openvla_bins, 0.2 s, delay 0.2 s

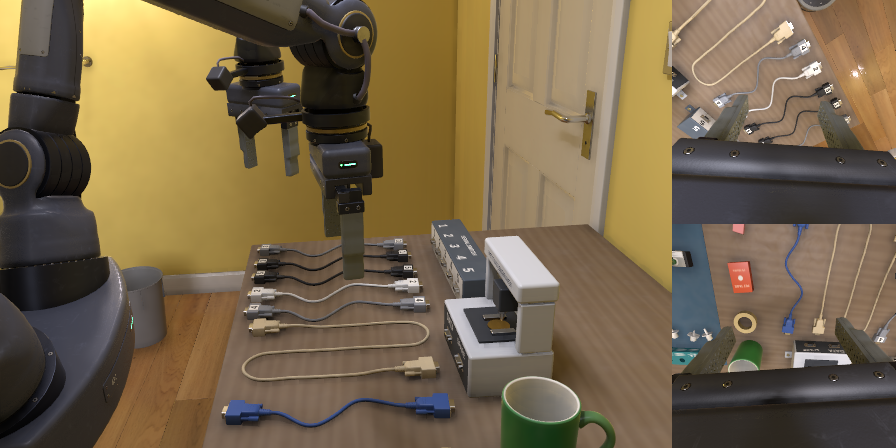R 7 23 662, 5 93 36, -17 -34 92, 110. L -100 -93 917, 6 92 39, -79 -19 58, 76. Camera 1304, -5 -93 -36

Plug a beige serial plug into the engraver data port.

128 128 128 128 128 128 255 128 146 130 132 75 109 144
